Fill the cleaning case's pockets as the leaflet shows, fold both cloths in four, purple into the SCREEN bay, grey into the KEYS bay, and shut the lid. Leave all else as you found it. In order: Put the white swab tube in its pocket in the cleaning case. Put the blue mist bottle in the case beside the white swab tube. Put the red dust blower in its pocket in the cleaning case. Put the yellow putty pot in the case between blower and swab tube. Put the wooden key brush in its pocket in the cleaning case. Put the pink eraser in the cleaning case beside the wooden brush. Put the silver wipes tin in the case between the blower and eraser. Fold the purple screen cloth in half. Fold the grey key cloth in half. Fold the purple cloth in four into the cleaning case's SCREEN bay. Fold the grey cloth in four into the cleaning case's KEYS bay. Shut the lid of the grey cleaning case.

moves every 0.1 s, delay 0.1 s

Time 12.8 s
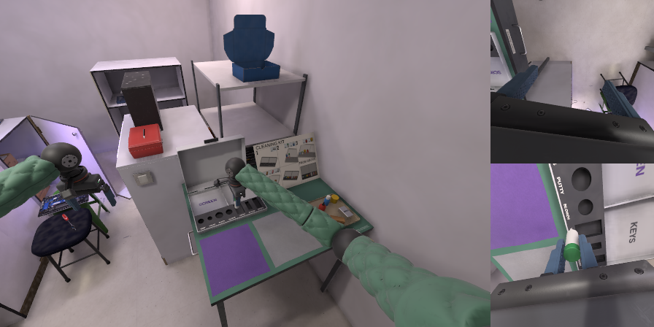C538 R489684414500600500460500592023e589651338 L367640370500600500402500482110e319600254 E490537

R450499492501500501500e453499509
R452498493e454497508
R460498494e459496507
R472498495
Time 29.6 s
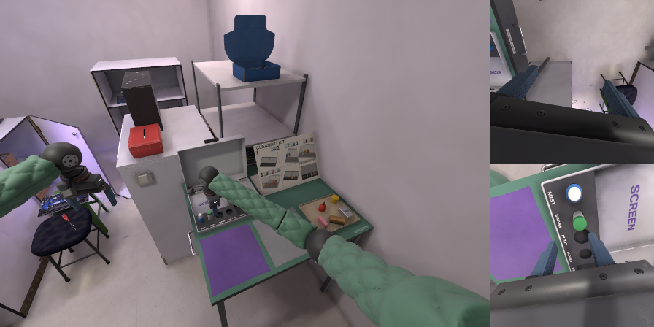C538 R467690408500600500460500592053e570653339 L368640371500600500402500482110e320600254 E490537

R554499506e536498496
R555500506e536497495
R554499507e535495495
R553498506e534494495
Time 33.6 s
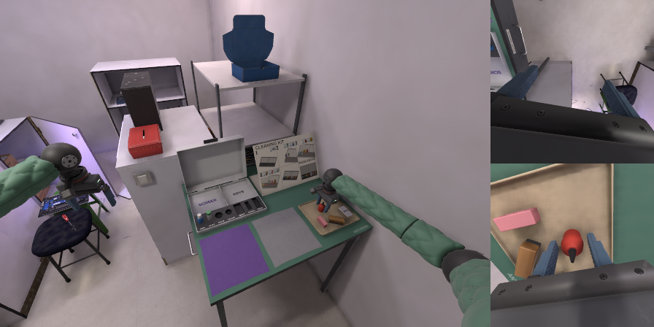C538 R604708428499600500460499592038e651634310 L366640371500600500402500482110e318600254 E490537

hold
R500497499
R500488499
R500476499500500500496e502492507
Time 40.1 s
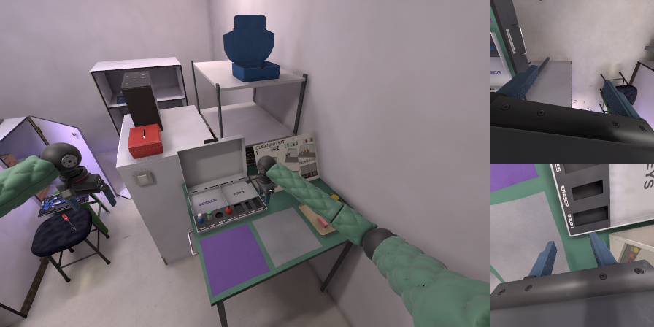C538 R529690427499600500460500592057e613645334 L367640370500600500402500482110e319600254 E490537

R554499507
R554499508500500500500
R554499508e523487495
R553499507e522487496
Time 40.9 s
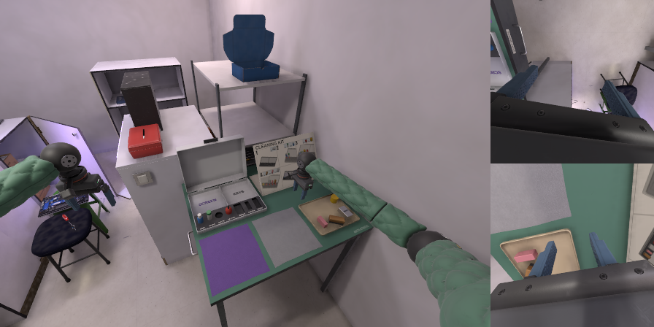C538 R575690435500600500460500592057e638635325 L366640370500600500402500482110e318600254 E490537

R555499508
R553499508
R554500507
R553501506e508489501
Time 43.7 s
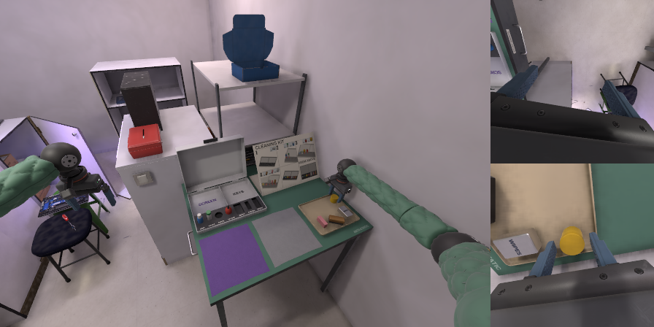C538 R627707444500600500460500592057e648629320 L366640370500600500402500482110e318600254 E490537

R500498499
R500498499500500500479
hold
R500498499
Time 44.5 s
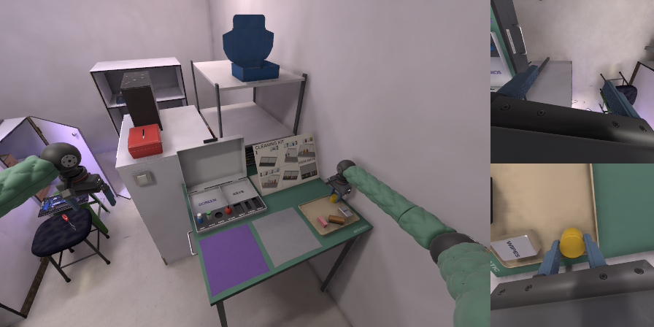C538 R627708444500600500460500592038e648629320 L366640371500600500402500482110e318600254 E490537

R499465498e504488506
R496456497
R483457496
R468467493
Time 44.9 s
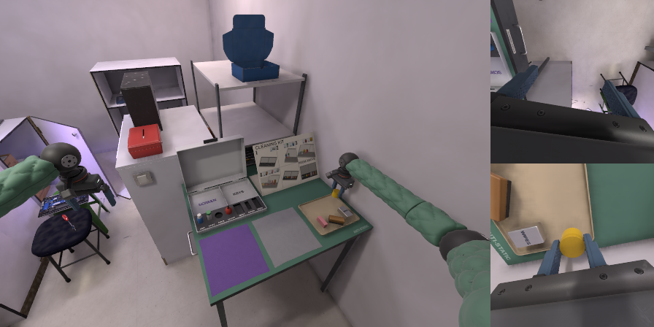C538 R626694443500600500460500592038e652624319 L366640370500600500402500482110e318600254 E490537

R456481492
R450493491
R448499490
R447499489e481512511
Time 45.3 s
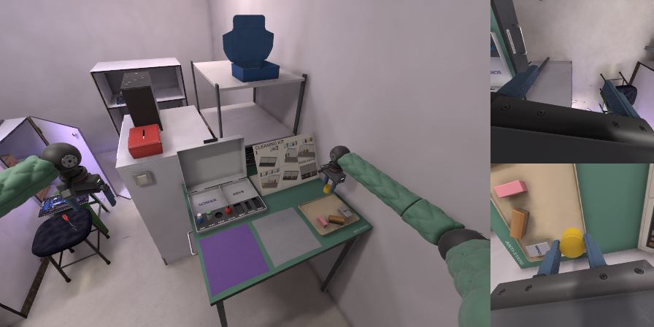C538 R609686441500600500460500592038e650626320 L366640371500600500402500482110e318600254 E490537

R448499489e480511512
R449499490
R448499490
R448499489
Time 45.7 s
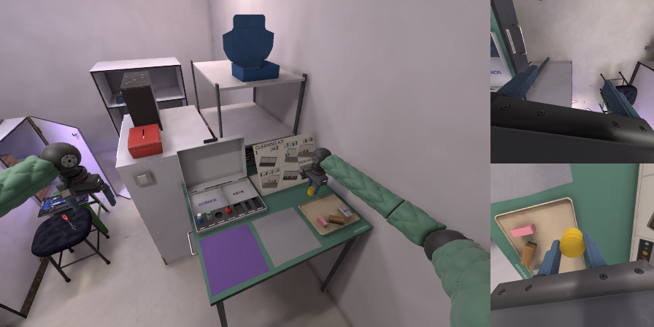C538 R586686436500600500460500592038e644630323 L366640370500600500402500482110e318600254 E490537

R449499489
R449499490
R449499490e470511515
R449499490e470510515
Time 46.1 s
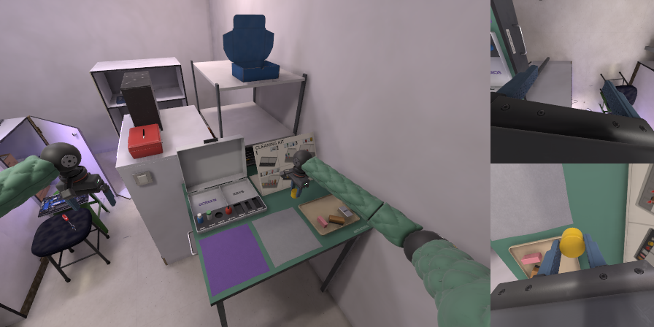C538 R563686432500600500460500592038e634637326 L367640371500600500402500482110e318600254 E490537

R449500490e467511515
R450499490
R450499490
R449499489
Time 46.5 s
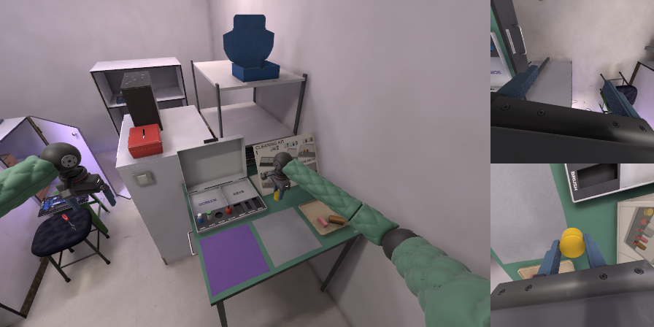C538 R541686428500600500460500592038e623641331 L367640370500600500402500482110e319600254 E490537

R450499490
R449500490e461507514
R449500490e461505514
R451498490
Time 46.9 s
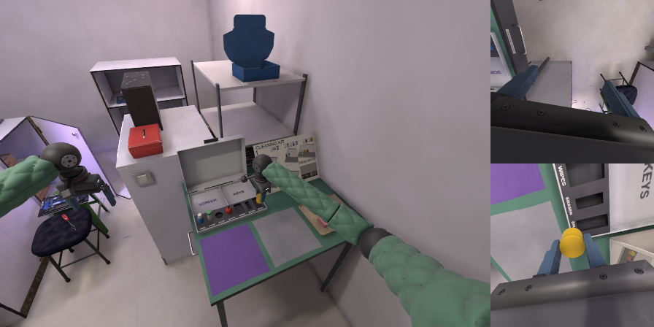C538 R521686424500600500460500592038e608646335 L367640370500600500402500482110e319600254 E490537

R450499489
R450499490
R448499490
R451499490e457500511
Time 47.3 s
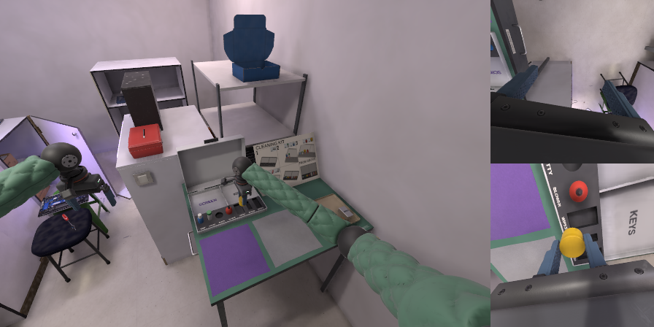C538 R495687419500600500460500592038e592649339 L367640370500600500402500482110e319600254 E490537

R452498490
R456498491
R468499493
R480499495
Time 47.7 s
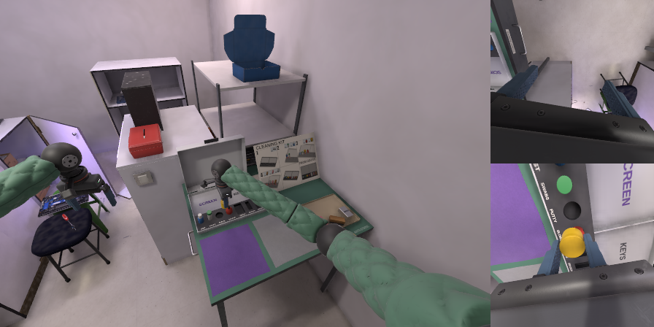C538 R474687415500600500460500592038e577650342 L367640370500600500402500482110e320600254 E490537

R491498497
hold
R501498499
hold
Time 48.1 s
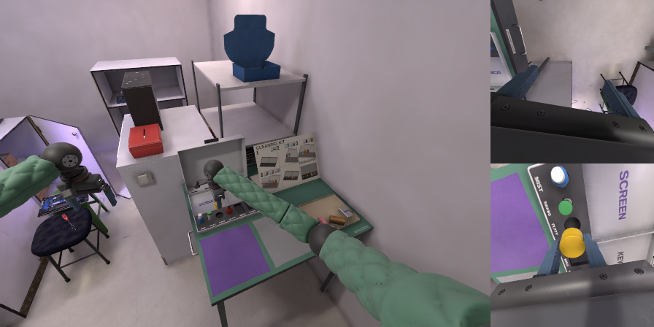C538 R469687414500600500460500592038e572650342 L368640370500600500402500482110e320600254 E490537

hold
hold
R502498499
R503498500
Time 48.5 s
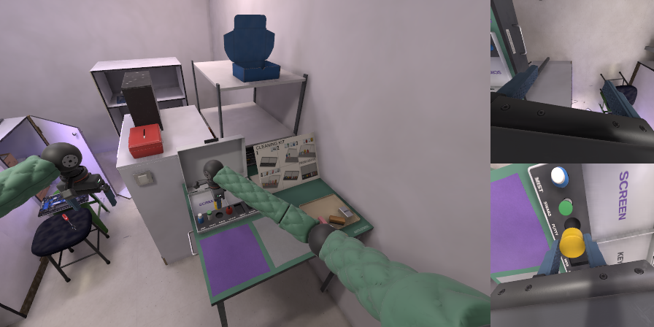C538 R468687414500600500460500592038e572650342 L368640370500600500402500482110e320600254 E490537

hold
R502499499
hold
hold
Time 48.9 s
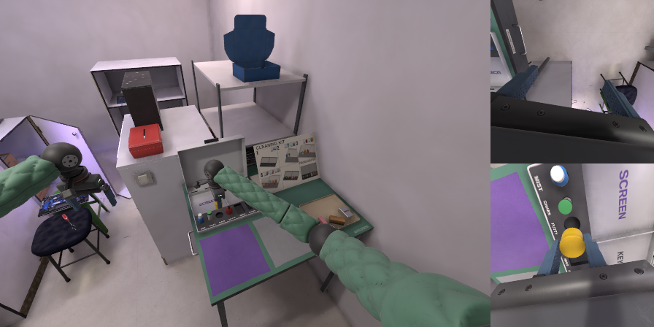C538 R469687414500600500460500592038e572650342 L368640370500600500402500482110e320600254 E490537

R500506499
R500515499501499500500
R501523499e494502499
R501527499e493503498
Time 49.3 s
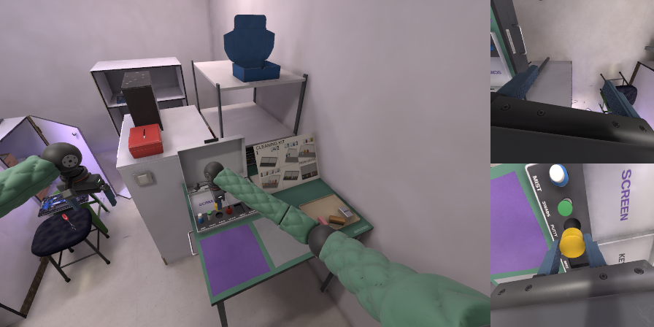C538 R469691414500600500460500592038e572651341 L368640370500600500402500482110e320600254 E490537

R501525499e492503498
R501519499
R501513499
R501510499
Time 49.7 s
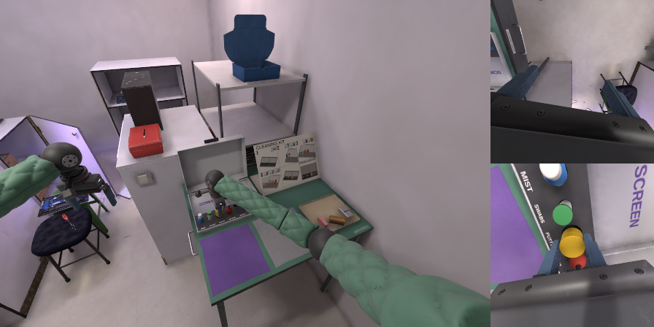C538 R469702414500600500460500591038e572653339 L368640370500600500402500482110e320600254 E490537

R501509499
R501508499
R502504499
hold
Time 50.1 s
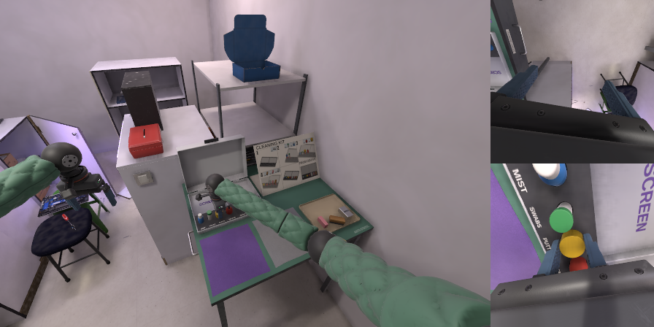C538 R469707414500600501460499591038e571654338 L368640370500600500402500482110e320600254 E490537

hold
hold
R501499499500500500511
hold
hold
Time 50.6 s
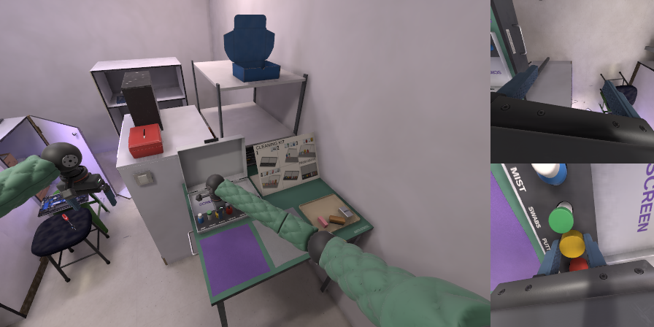C538 R469707414500600501460500591038e571654338 L368640370500600500402500482110e320600254 E490537

hold
R501493499
R501483499
R505471500500499501539
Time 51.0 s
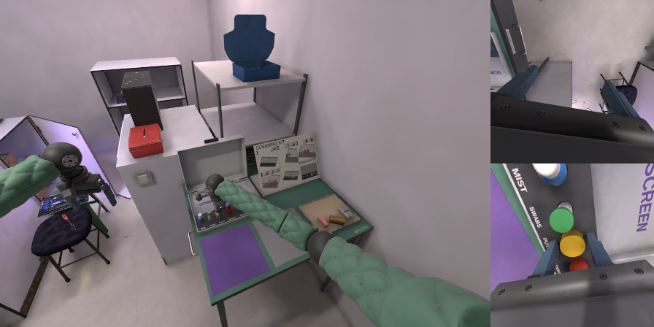C538 R469706414500600501460500591049e571654338 L368640370500600500402500482110e320600254 E490537

R512461499e507489511
R526464498500496500500
R542477498500491500500
R553491497499487500500
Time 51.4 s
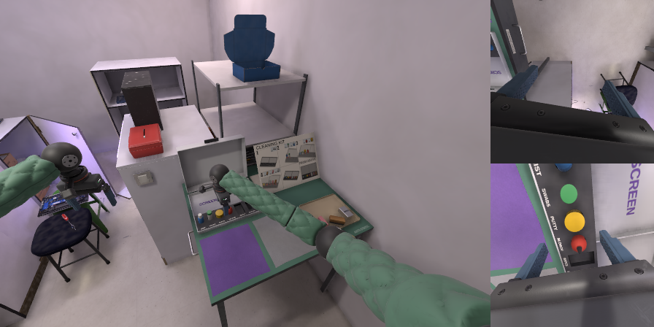C538 R477691414500600501455499589088e578651340 L368640370500600500402500482110e320600254 E490537

R555497497499487500500e542492496
R554499497500488500500e542490495
R554500497500488500500e541490493
R556500496500488500500e541490492
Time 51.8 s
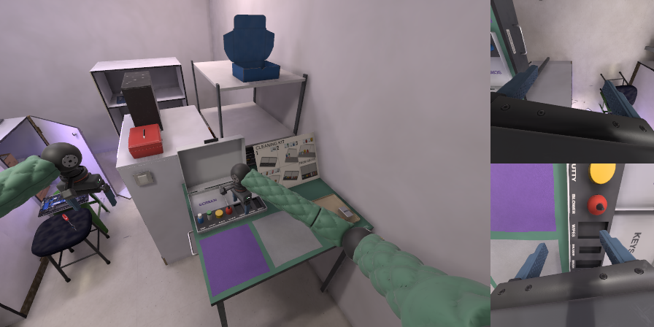C538 R500691413499600501439499579088e598649337 L367640370500600500402500482110e319600254 E490537

R555499496500488500500e540489491
R554499497500488500500e538487491
R556499497499488500500
R555499497499489500500
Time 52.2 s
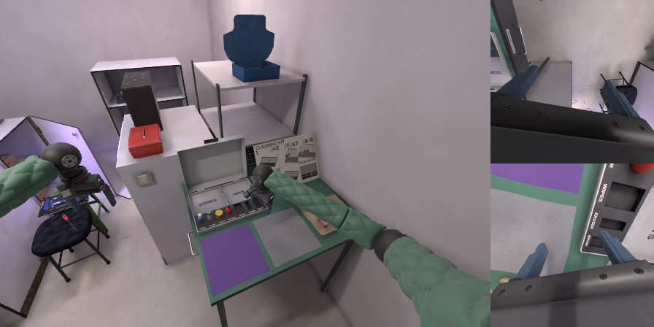C538 R523691412500600501425499566088e619643332 L367640370500600500402500482110e319600254 E490537

R555499497500489500500
R556499497500488500500
R555499497500488500500e534481488
R554499497500488500500e532479488
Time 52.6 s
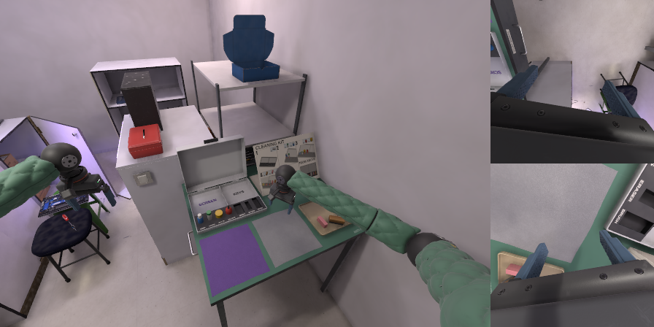C538 R547691412499600500414499552088e637636324 L367640371500600500402500482110e318600254 E490537

R554499497500488500500
R556499497500488500500
R556500497500488500500
R554499497500489500500
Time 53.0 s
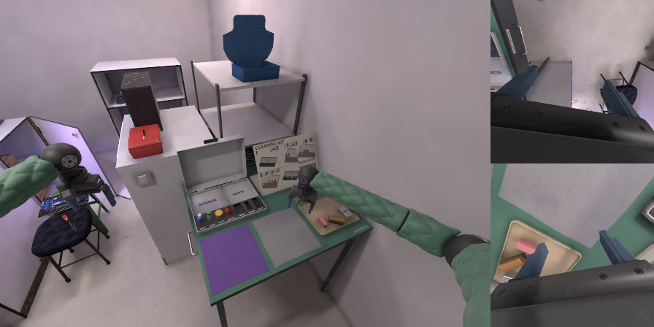C538 R571691411499600500406499535088e653626317 L366640371500600500402500482110e318600254 E490537

R554500497500491500500
R555501497500493500500
R553501497
R553501497e517482489
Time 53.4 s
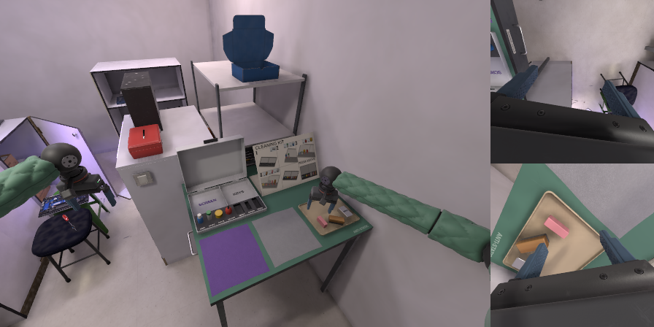C538 R594692410499600500403499522088e665617308 L366640371500600500402500482110e318600254 E490537

R550501497
R542500497
R531500497
R518500498500500499500
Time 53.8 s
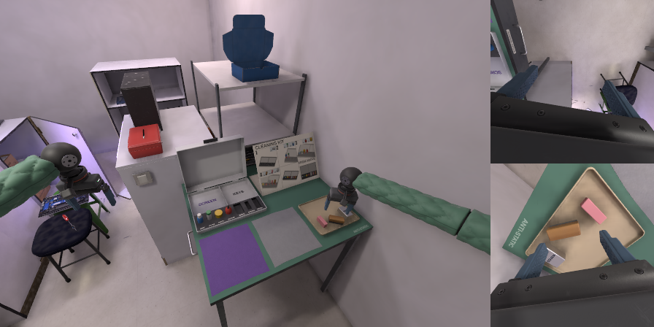C538 R614692410499600500403499523088e674608301 L366639371500600500402500482110e318600254 E490537

hold
R500498499
hold
hold
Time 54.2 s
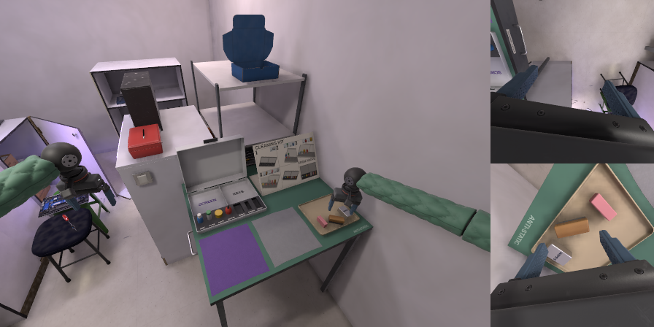C538 R617693409500600500403500523088e675606300 L366640371500600500402500482110e318600254 E490537

hold
hold
R499498498
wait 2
R499499499
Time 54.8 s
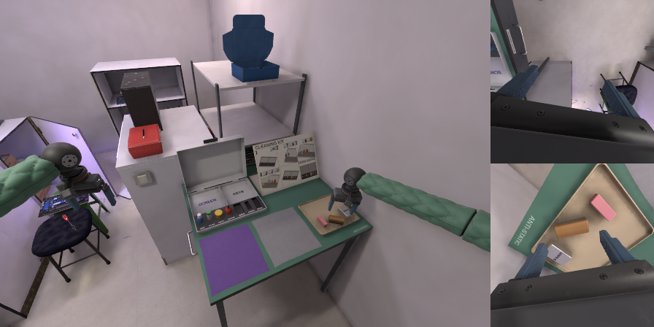C538 R617693409500600500403500523088e675606300 L366639371500600500402500482110e318600254 E490537

hold
R500500499
R500507498
R500516497
R500524498
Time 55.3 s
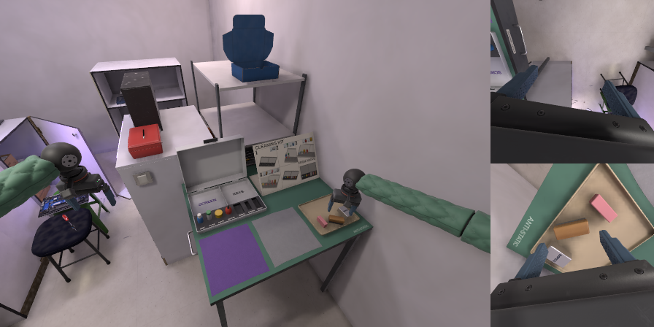C538 R617695409500600500403500523088e675607300 L366639371500600500402500482110e318600255 E490537

R500527499
R499525498
R500518499
R500508499
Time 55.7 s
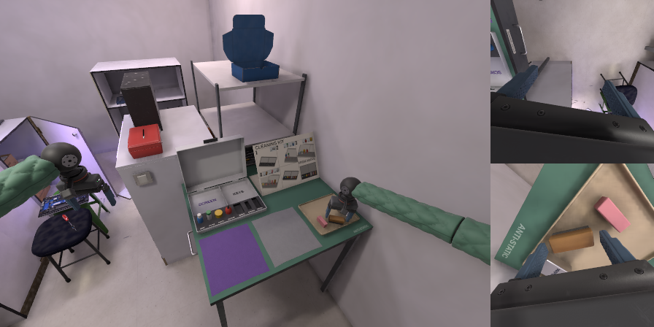C538 R617707409500600500403500523088e672612300 L366639371500600500402500482110e318600254 E490537

hold
hold
R500498499500501500479
hold
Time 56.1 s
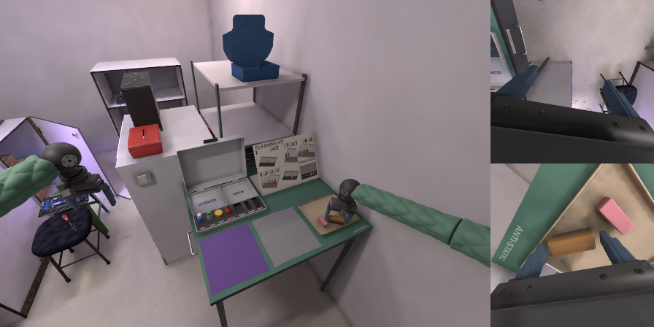C538 R617708409500600500403500523088e671613300 L366639371500600500402500482110e318600254 E490537

hold
hold
R500497499
R500488499500500500494
R500477499
